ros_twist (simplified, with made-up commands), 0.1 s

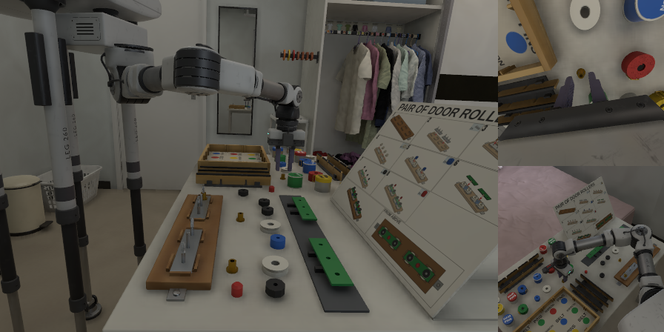R 696 122 40, 0 0 -100, 96 27 0, 28. Base. Camera 792 -794 274, -22 94 -25, 97 23 4

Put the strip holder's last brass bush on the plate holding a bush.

twist: {linear: {x: 0.001, y: 0.002, z: -0.031}, angular: {x: 0.00, y: 0.00, z: 0.00}}
gripper: {position: 0.028}
cmd_vel: {linear: {x: 0.000, y: 0.000}, angular: {z: 0.00}}
